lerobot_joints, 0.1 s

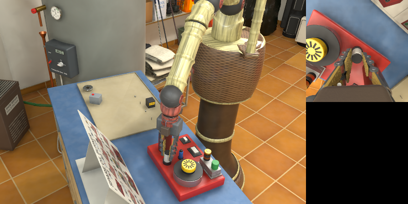R joints -55 56 24 54 0 46 1, 462 610 101, 0 0 -100, 81 -59 0, 27. Torso joints 448. Base. Camera 685 1513 997, -14 -81 -57, -99 15 2
{"j1.pos": -54.6, "j2.pos": 56.0, "j3.pos": 23.9, "j4.pos": 54.1, "j5.pos": 0.2, "j6.pos": 45.6, "j7.pos": 0.8, "grip.pos": 21, "t1.pos": 447.9, "forward.pos": 0.0, "left.pos": 0.0, "turn_left.pos": 0.0}

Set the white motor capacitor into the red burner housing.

{"j1.pos": -54.6, "j2.pos": 56.7, "j3.pos": 23.9, "j4.pos": 53.8, "j5.pos": 0.2, "j6.pos": 45.2, "j7.pos": 0.8, "grip.pos": 13, "t1.pos": 447.9, "forward.pos": 0.0, "left.pos": 0.0, "turn_left.pos": 0.0}
